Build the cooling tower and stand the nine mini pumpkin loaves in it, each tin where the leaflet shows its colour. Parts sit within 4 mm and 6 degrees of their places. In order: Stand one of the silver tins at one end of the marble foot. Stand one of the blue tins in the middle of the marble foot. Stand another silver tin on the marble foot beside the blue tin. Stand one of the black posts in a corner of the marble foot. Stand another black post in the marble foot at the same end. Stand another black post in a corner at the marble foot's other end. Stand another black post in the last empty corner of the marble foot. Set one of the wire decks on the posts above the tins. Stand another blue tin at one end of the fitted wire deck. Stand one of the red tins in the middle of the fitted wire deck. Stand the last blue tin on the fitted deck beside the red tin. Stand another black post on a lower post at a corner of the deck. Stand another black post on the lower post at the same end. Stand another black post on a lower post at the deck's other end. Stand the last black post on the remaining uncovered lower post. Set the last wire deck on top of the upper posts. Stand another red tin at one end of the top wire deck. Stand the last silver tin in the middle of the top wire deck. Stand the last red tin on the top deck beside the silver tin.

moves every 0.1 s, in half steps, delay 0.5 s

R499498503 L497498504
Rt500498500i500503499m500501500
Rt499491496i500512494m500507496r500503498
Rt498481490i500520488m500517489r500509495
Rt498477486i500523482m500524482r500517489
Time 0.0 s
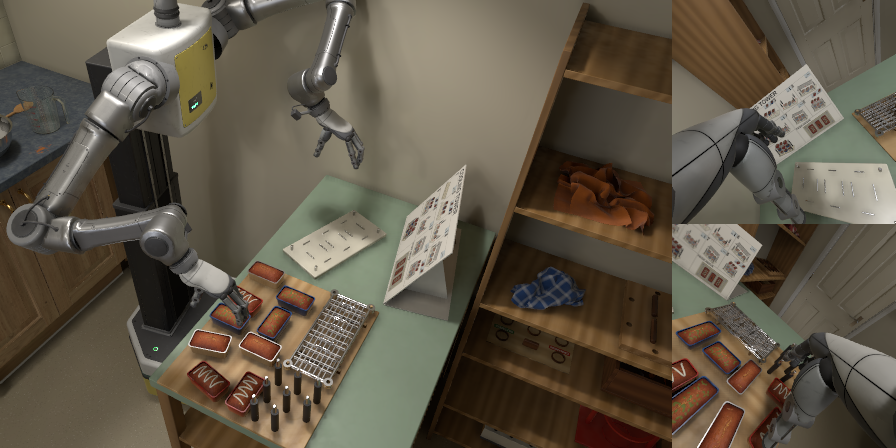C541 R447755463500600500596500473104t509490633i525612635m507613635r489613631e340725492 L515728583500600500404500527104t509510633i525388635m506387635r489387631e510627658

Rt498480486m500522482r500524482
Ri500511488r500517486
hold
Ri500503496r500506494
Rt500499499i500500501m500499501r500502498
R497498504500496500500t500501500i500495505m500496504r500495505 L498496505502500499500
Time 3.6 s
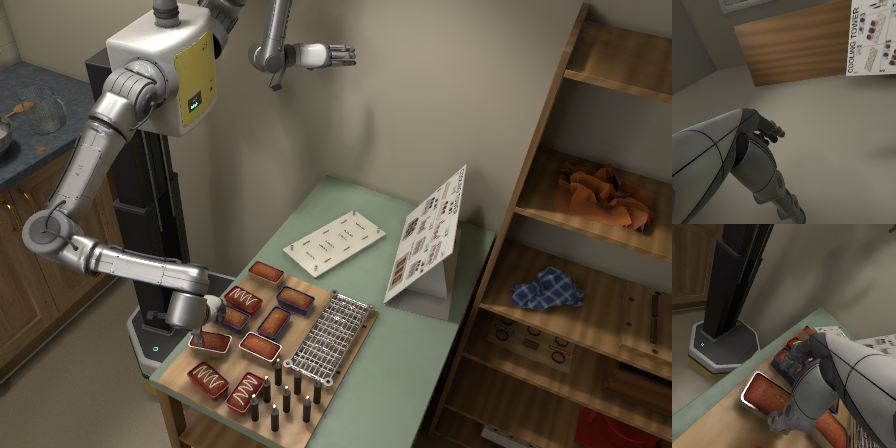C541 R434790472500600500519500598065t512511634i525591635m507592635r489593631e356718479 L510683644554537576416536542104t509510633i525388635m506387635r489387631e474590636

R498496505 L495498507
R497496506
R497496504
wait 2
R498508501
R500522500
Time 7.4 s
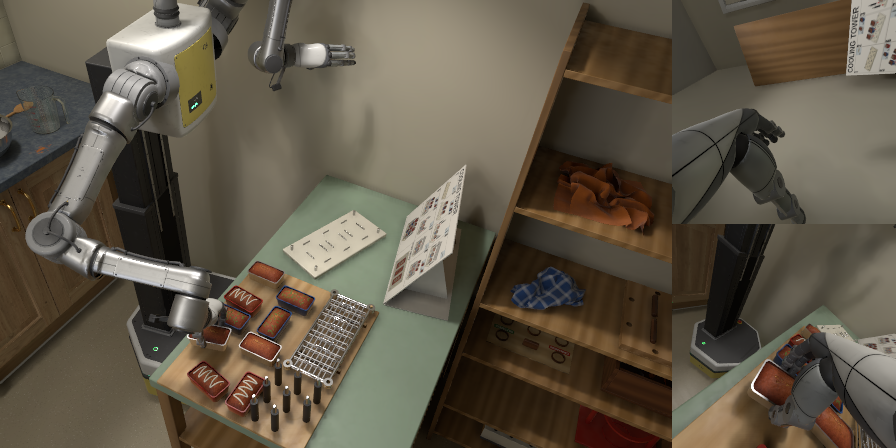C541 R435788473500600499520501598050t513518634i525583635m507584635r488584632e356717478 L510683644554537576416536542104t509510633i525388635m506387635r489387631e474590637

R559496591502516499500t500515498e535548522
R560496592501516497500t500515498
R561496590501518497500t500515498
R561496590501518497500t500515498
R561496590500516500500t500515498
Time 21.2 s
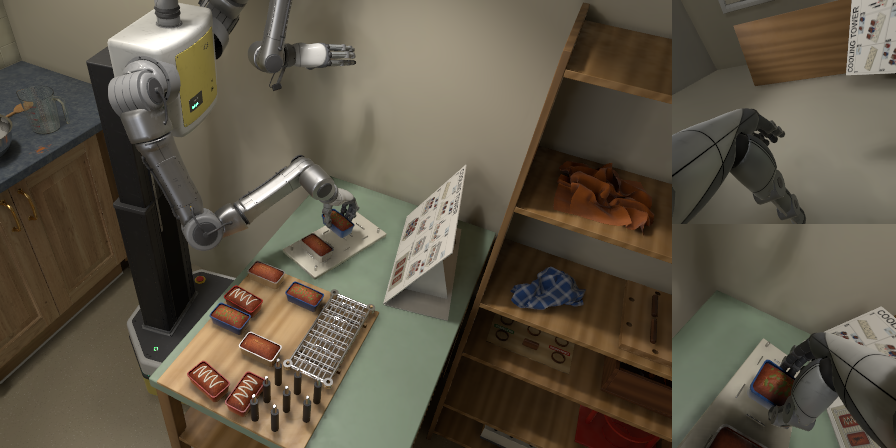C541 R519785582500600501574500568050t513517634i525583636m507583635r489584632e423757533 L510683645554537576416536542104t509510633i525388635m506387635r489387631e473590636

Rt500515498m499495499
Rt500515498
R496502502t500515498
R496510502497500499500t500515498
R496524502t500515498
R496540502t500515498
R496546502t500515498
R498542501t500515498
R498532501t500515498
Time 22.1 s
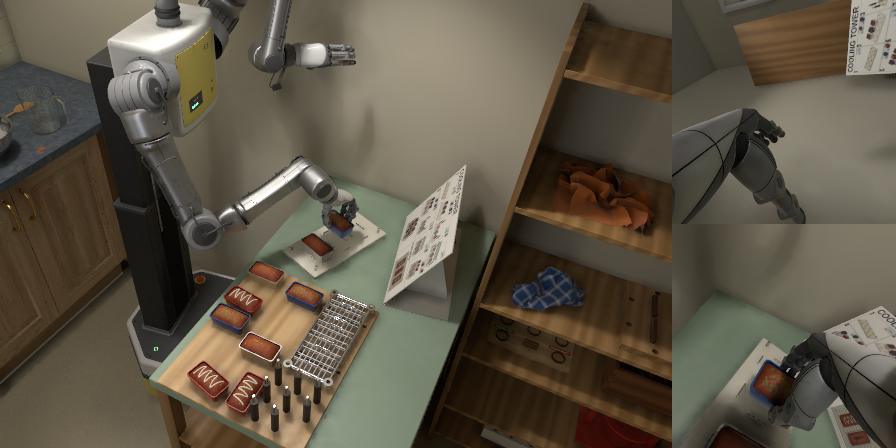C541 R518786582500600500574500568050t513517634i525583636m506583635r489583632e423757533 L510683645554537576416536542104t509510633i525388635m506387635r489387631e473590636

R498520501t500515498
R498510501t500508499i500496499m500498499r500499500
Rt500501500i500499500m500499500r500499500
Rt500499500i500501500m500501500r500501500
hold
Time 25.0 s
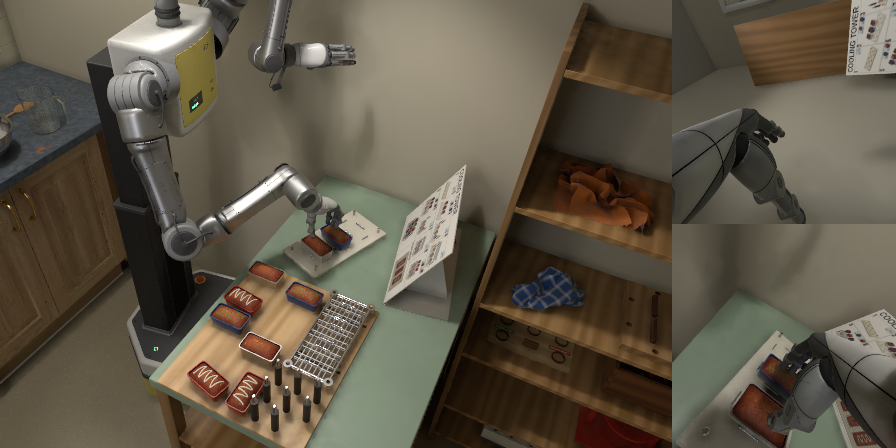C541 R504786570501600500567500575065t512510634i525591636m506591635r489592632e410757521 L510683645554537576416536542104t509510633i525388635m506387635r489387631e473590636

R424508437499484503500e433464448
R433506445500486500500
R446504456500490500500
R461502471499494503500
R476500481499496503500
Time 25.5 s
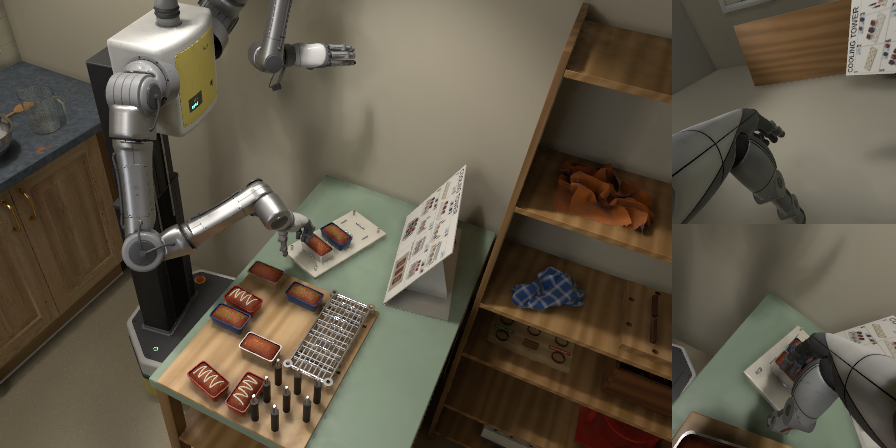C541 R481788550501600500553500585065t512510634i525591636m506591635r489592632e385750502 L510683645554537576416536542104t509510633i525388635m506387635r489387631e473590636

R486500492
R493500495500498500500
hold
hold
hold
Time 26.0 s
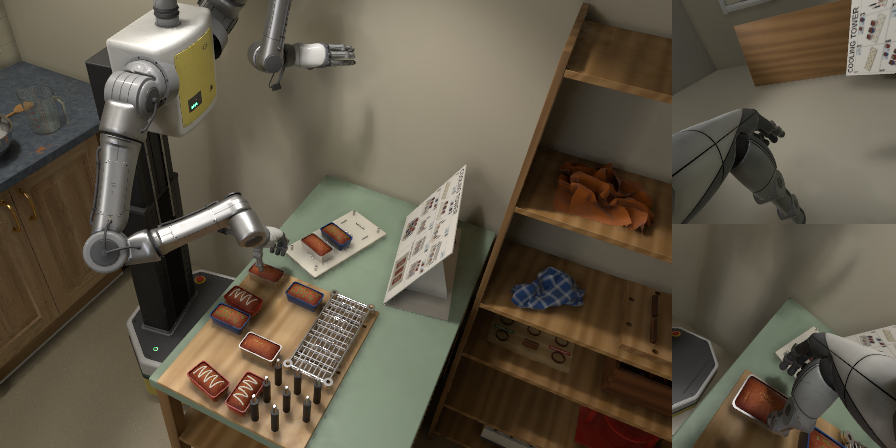C541 R466789538501600500545500589065t512510634i525591636m506591635r489592632e373743494 L510683644554537576416536542104t509510633i525388635m506387635r489387631e474590636

hold
hold
hold
R498500505
hold
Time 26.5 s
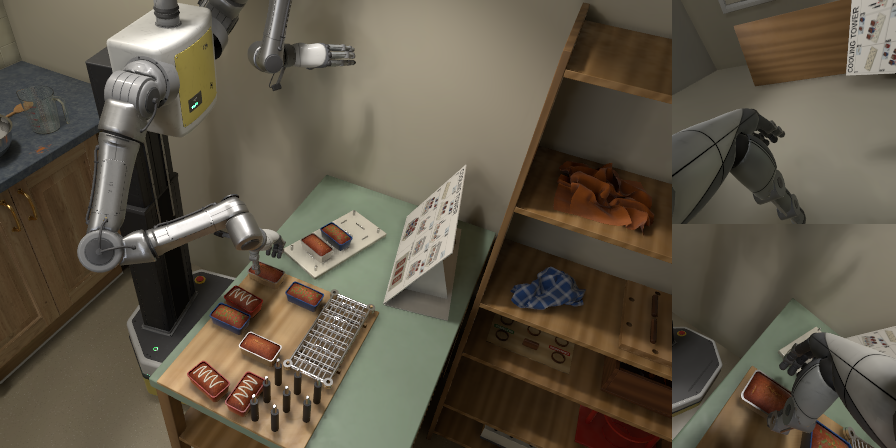C541 R465790537500600500544500590065t512510634i525591636m506591635r489592632e372742494 L510683645554537576416536542104t509510633i525388635m506387635r489387631e474590636

R499498503
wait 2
R498508501
R498522501
R499536503
R499544503
R498536501
R498522501498500501500
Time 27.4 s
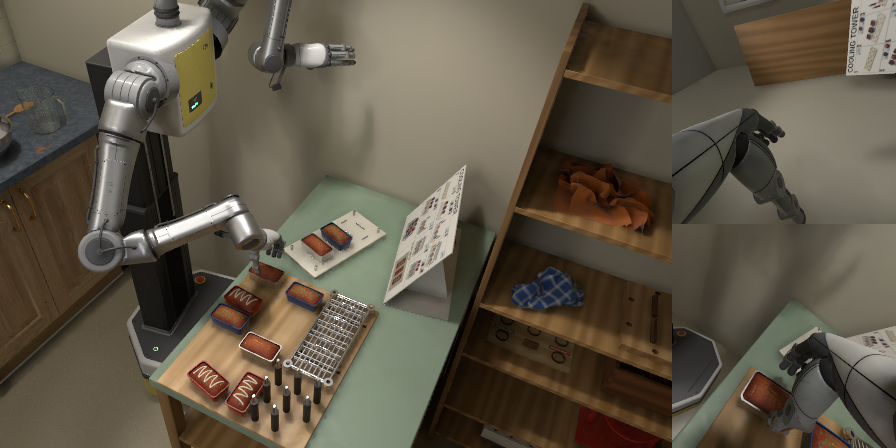C541 R465790537500600500544500590065t512510634i525591636m506591635r489592632e373742494 L510683645554537576416536542104t509510633i525388635m506387635r489387631e474590636

R499510503
hold
hold
Rt500502500i500499500m500498500r500498500
Rt501505500i500495500m500495500r500495500
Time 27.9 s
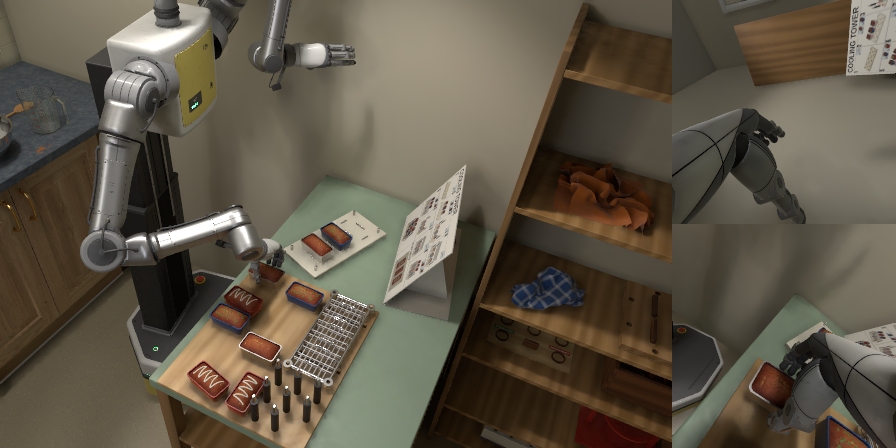C541 R465800536500600500544500590065t512510634i525591636m506591635r489592632e372745496 L510683645554537576416536542104t509510633i525388635m506387635r489387631e474590636

Rt501508500i500492500m500492500r500492500
Rt502509500i500490500m500495500r500495500
Rt501504500i500495500m500495500r500495500
Rt500501500i500499500m500499500r500494500
Rt500507499i499497499m500498499r500497500
Rt501514498i499494499m500497499
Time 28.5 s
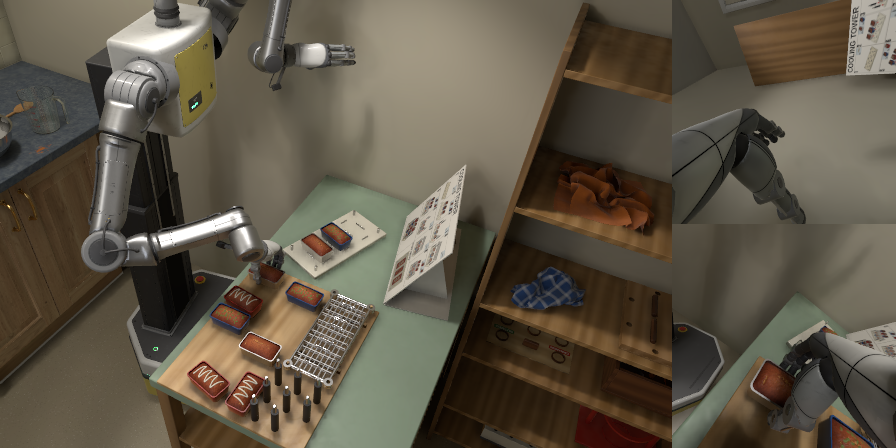C541 R466801537500600499544501590059t513514634i525588636m506588635r489589632e373745497 L510683645554537576416536542104t509510633i525388635m506387635r489387631e474590636

Rt501516498i499493499r500498499
Rt501516498i500492499m500495499
Rt501515498i500491499
Rt501515498r500498500
Rt501515498
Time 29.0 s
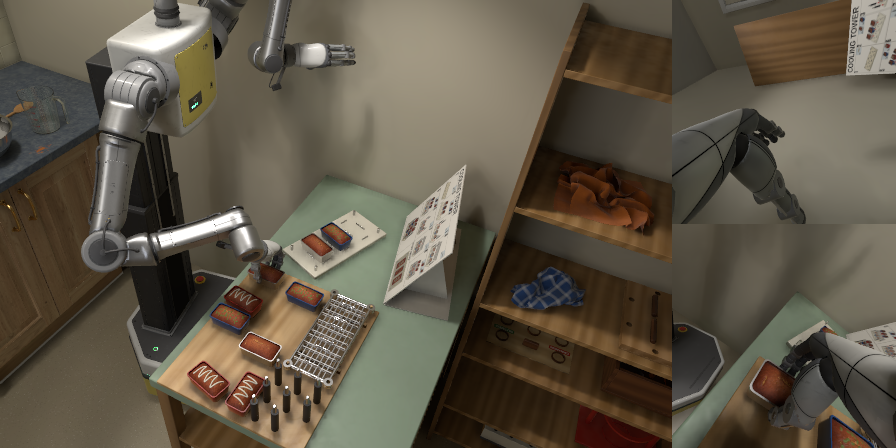C541 R466801536500600499544501590050t513517634i525583635m506584635r489584632e373745497 L510683644554537576416535542104t509510633i525388635m506387635r489387631e474590636

R497496504t501515498i499492499
R497486504t501515498
R498472501t501515498e503498496
R499450503t501515498
R501434506t501515498
R517434518500502500500t501515498
R534444534500506500500t501515498
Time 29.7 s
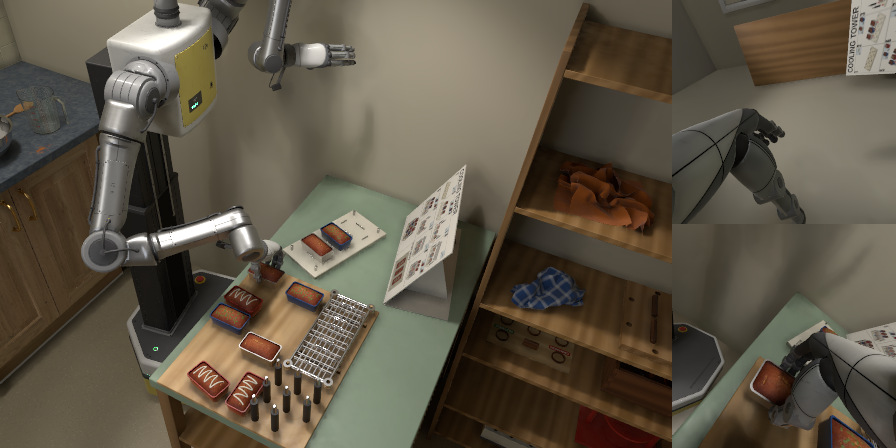C541 R465800537500600499544501590050t513517634i525583635m506583635r489584632e372745497 L510683645554537576416535542104t509510633i525388635m506387635r489387631e474590636

R553466546500508500500t501515498
R564484558500510500500t500515498e573534537
R573492567500512500500t500515498e580538550
R575492570502512499500t500515498e581534551
R575492570502512499500t500515498e582528553
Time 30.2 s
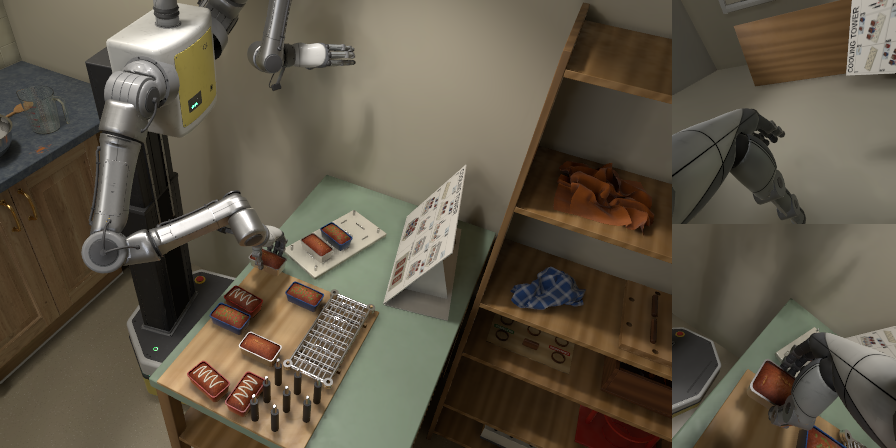C541 R469785540500600499545501589050t513517634i525583635m506583635r489584632e377744494 L510683644554537576416536542104t509510633i525388635m506387635r489387631e474590636

R575492570499512498500t500515498
R575492570499514498500t500515498
R575494570499514498500t500515498
R575494570499512498500t500515498
R575492570501512497500t500515498
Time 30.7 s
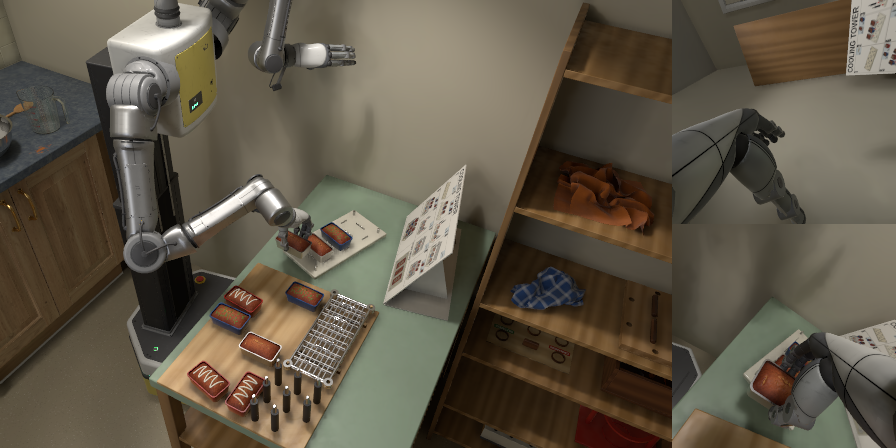C541 R487783555499600500554500584050t513517634i525583635m506583635r489584632e394751503 L510683645554537576416535542104t509510633i525388635m506387635r489387631e473590636

R575492570501512497500t500515498
R574494569499512498500t500515498e568494570
R574492569499512498500t500515498e571482554
R570494564501512497500t500515498e572470531
R558500552501510497500t500515498e565466510
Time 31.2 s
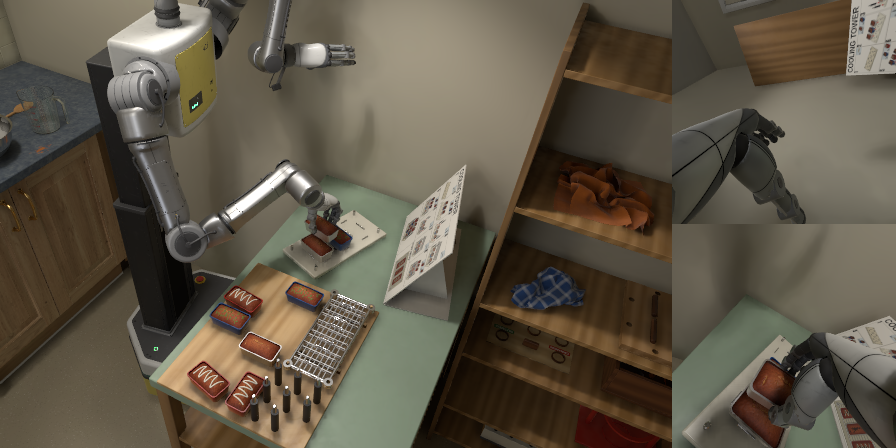C541 R508782573499600500563501577050t513517634i525583635m506583635r489584632e416755519 L510683645554537576416536542104t509510633i525388635m506387635r489387631e473590636

R545508541501508497500t500515498e555466500
R527514524501506497500t500515498e533476493
R510518510t500515498e515488494
R501516502t500515498e504496495
R499508498t500515498
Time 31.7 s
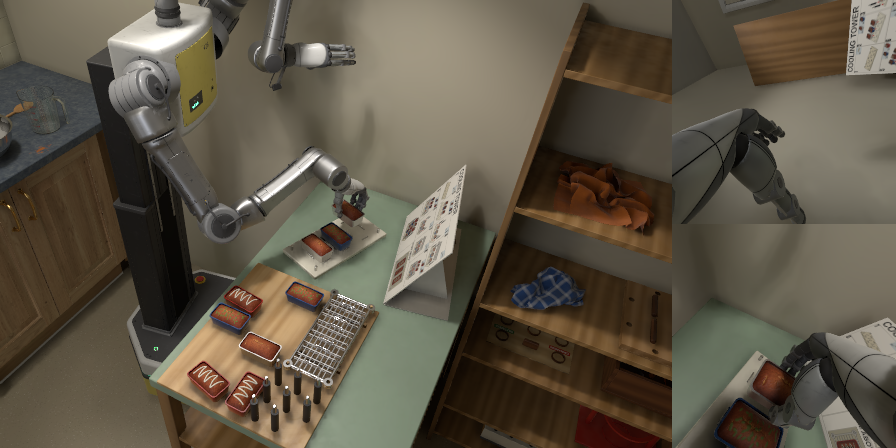C541 R528781591499600500571501570050t513517634i525583635m506583635r489584632e435751533 L510683645554537576416536542104t509510633i525388635m506387635r489387631e473590636

R497502499t500515498
R498500501t500515498
Rt500515498
Rt500515498
Rt500515498
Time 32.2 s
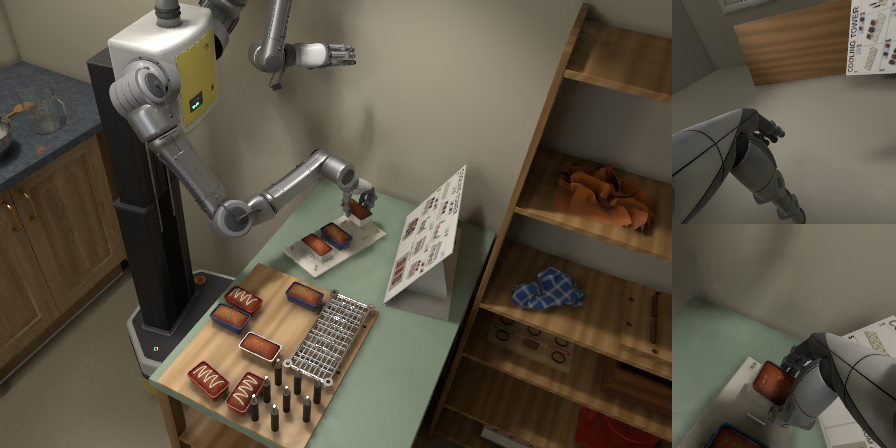C541 R534785596499600500574500568050t513517634i525583635m506583635r489584632e443746532 L510683645554537576416536542104t509510633i525388635m506387635r489387631e473590636

Rt500515498
R496496500t500515498
Rt500515498
R497498499t500515498
Rt500515498
Rt499515498
Rt499515498
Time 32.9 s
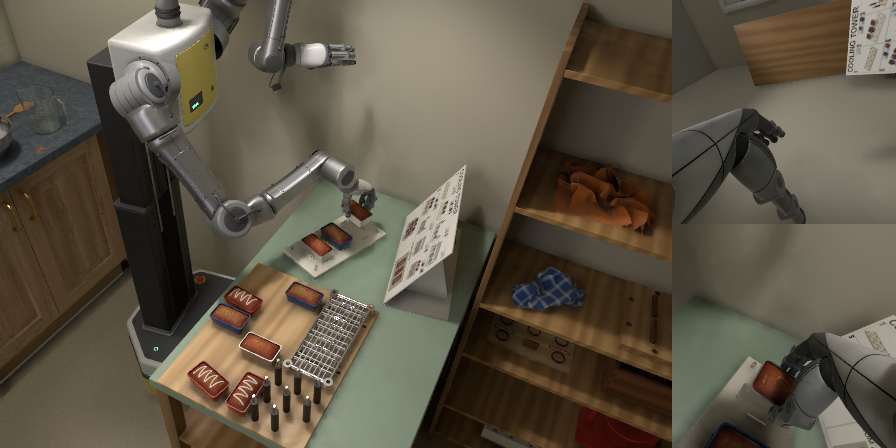C541 R534785596500600500574500568050t513517634i525583635m506583635r489584632e443746532 L510683645554537576416536542104t509510633i525388635m506387635r489387631e473590636

R498500501t499515498m500496500
R497510499497500499500t499515498
R497524499t499515497
R498540501t499515497
R498546501t499515498m500496499
R498542501t499515498
R498530501t499515498
R498518501t499515498r500497499
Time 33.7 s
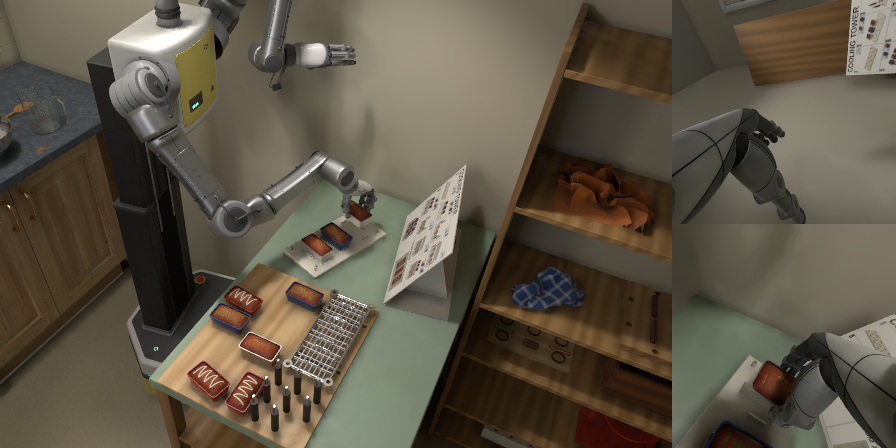C541 R534786595500600500574501568050t513517634i525583635m506583636r489584632e442746532 L510683645554537576416536542104t509510633i525388635m506387635r489387631e473590636

R497510499t499508499i500496499m500498499r500499500
Rt500501500i500500501m500500501r500501500
Rt500499500i500501500m500501500
Rr500501500
Rt500499500i500501500m500501500r500501500
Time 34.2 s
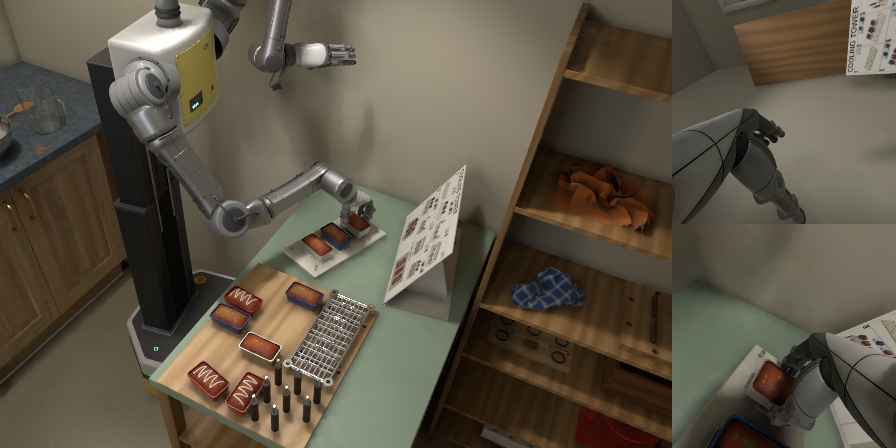C541 R534798595500600499574501568050t513517634i525583635m506583636r489584632e441748535 L510683645554537576416536542104t509510633i525388635m506387635r489387631e473590636

Ri500501500m500501500r500502500
Rt499496500i500505500m500505500r500505500
Rt499495500i500506500m500506500r500506500
Rt499497500i500504500
hold
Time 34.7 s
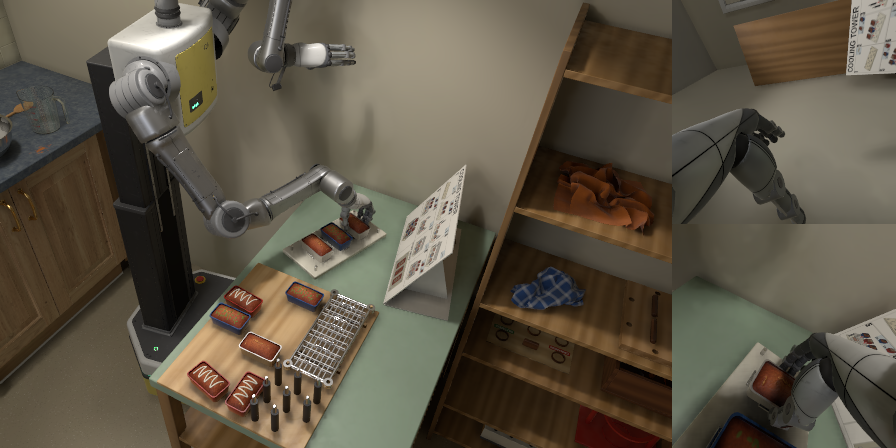C541 R534799595500600499574501568053t513515634i525584636m507585636r489585632e440749535 L510683645554537576416536542104t509510633i525388635m506387635r489387631e473590636

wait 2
R498486501e509488488
R498470501e513484482
R497448499
R495436496t500503500i500499500m500498500r500499500
R494444476500504500500t501506500i500495500m500494500r500495500
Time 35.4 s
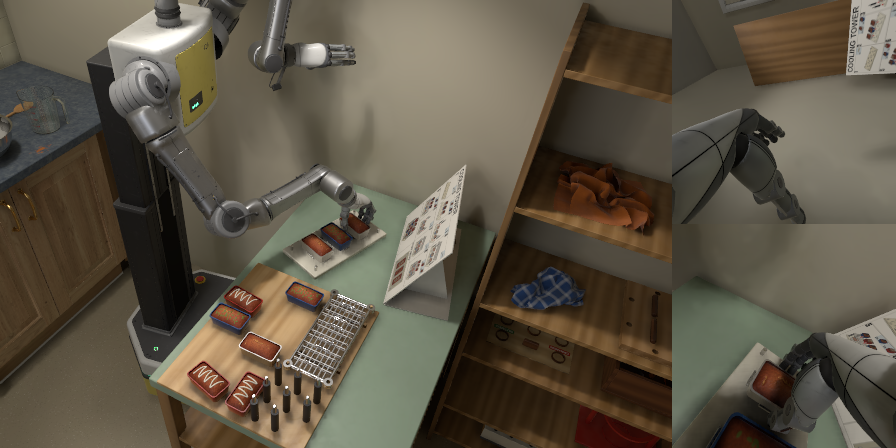C541 R534799595500600499574501568064t512511634i525590636m507591636r488592632e440748535 L510683645554537576416536542104t509510633i525388635m506387635r489387631e473590636

R491464450500508500500t501509500i500492500m500491500r500492500
R486480425500512500500t502510500i500490500m500490500r500490500
R483490407500516500500t502510500i500490500r500489500
R480494397501518502500t500503500i500494500m500494500r500494500
R481494394501518502500t500502500i500496500m500495500r500495500
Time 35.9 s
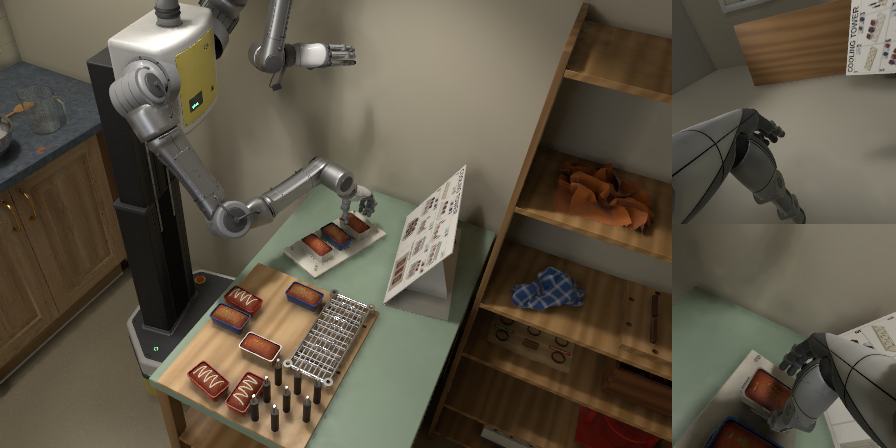C541 R534789595500600499574500568063t512512634i525590636m507591636r488592632e442746530 L510683645554537576416536542104t509510633i525388635m506387635r489387631e473590636

R480494392500518500500i500498499m500498499
R481494394498518501500t500507499i499495499m500498499
R481494394498518501500t500502500i500499500
R481494394500518500500t500503499i500499500m500498500
R481494394500518500500t500499500i500502500m500500501
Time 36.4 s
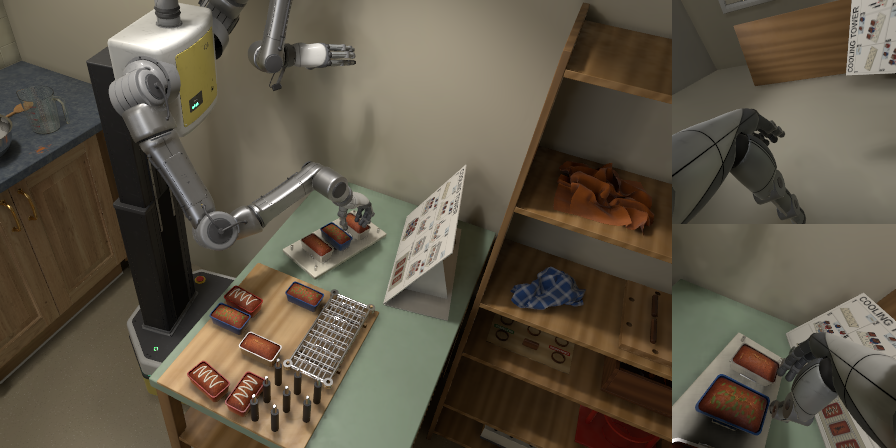C541 R530784574500600500581500558037t514524634i525577636m507578636r489578632e434746518 L510683645554537576416536542104t509510633i525388635m506387635r489387631e473590636

R481494394498518501500
R482494396498518501500m500501500
R482492396497518499500
R482494396500520500500
R482492396500520500500
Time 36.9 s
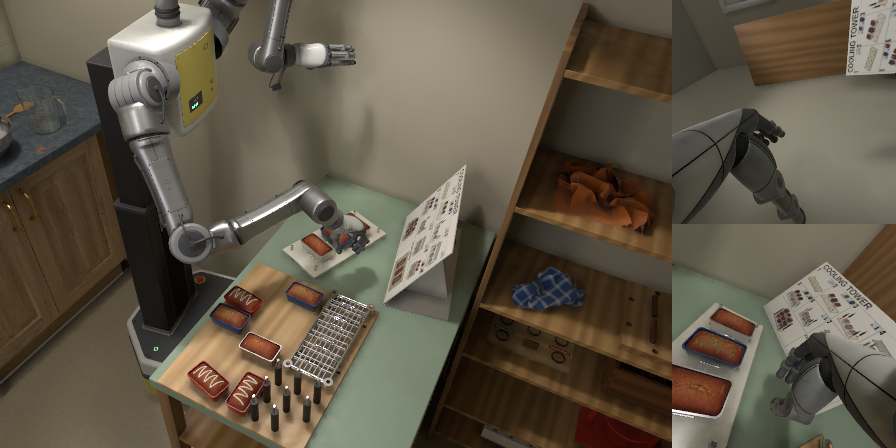C541 R525782541500600500591500542030t515528634i525573635m506574635r489575632e419743501 L510683645554537576416536542104t509510633i525388635m506387635r489387631e473590636

R479494395498518501500
R479492395498518501500
R482492396500518500500
R482492396499518498500
R481494394497518499500
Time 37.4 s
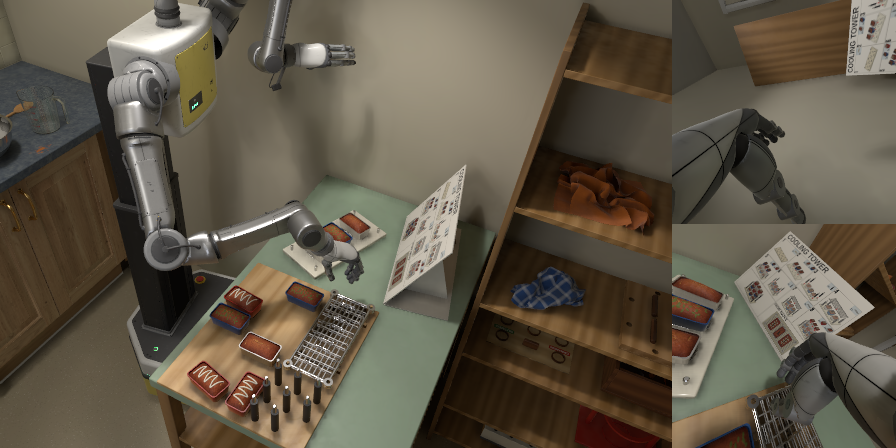C541 R520781515500600500596500527032t515527634i525575635m507575635r489575632e410739493 L510683645554537576416536542104t509510633i525388635m506387635r489387631e473590636

R482492396498518501500
R482492396498518501500
R482492396499518498500
R479492395499518498500
R481492399498518501500
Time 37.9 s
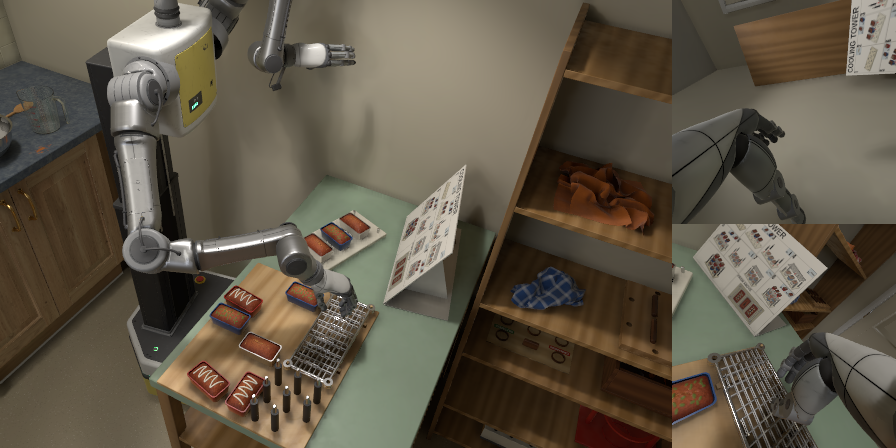C541 R515780486500600500599500510032t515527634i525575635m507575635r489575632e403733485 L510683644554537576416536542104t509510633i525388635m506387635r489387631e473590636

R482492409498518501500
R485492424497514499500
R488494445497510499500
R492494465498506501500
R495496482498504501500
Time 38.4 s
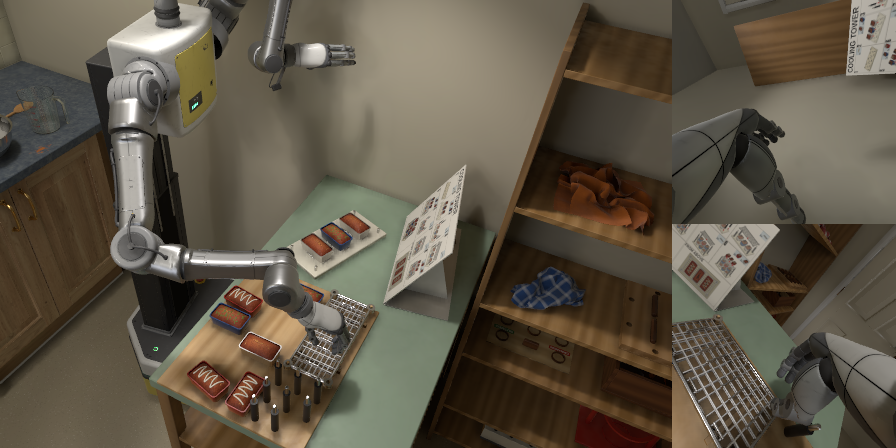C541 R510779453500600500600500492032t515527634i525575635m507575635r489575632e401725478 L510683645554537576416536542104t509510633i525388635m506387635r489387631e473590636

R496496493
R497498499
R498496501
hold
hold
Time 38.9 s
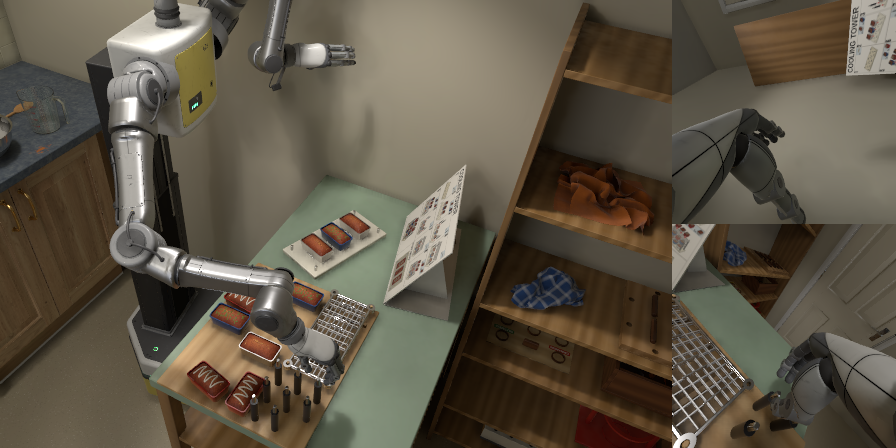C541 R507778437499600500598501482032t515527634i525575635m507575635r489575632e402722477 L510683644554537576416536542104t509510633i525388635m506387635r489387631e474590637

hold
hold
R498498505
hold
R498496505
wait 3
